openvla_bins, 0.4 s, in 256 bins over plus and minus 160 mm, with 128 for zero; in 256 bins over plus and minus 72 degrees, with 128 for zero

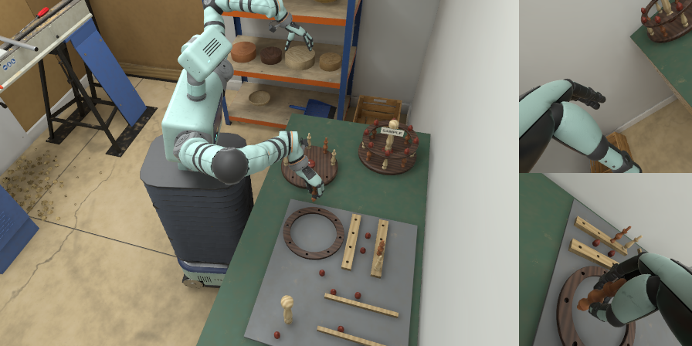R 180 66 1288, 9 66 74, 69 50 -53, 9, tips 13 28 104, 20 53 105, 5 48 105. L 160 -514 1593, 8 66 75, -99 -3 13, 81, tips 13 10 103, 18 -89 104, 3 -90 105. Base. Camera 2014, -8 -66 -75

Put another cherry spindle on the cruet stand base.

100 81 179 128 126 125 0 128 126 129 128 129 128 129 130 128 128 128 128 128 128 128 255 128 128 128 128 128 128 128 128 128 128 128 128
